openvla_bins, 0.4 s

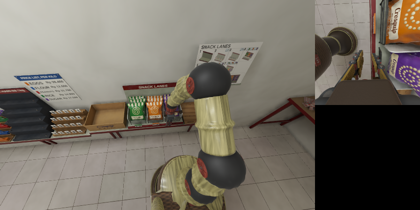R 93 154 924, -1 60 80, -10 -80 60, 29. Base. Head -6 53. Camera 1791, 0 -60 -80

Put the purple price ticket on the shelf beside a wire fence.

201 122 133 128 128 128 56 128 128 128 128 128
